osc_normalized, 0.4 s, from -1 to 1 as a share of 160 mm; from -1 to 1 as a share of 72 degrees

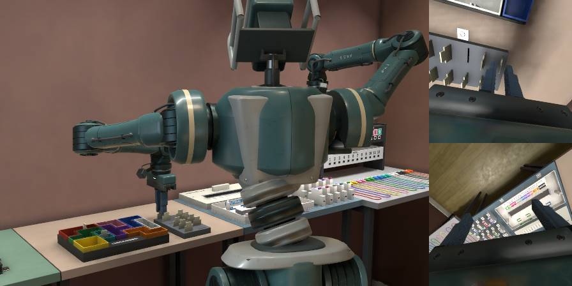R 385 -288 317, 0 0 -100, 0 100 0, 110. L 461 217 50, 0 0 -100, 92 39 0, 16. Base. Camera -1175 444 516, 96 -24 -15, -24 -97 0

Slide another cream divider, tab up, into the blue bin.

[0.000, 0.000, 0.000, 0.000, 0.000, 0.000, -1.00, 0.000, -0.001, -0.013, 0.000, 0.000, 0.000, 0.70, 0.000, 0.000, 0.000]
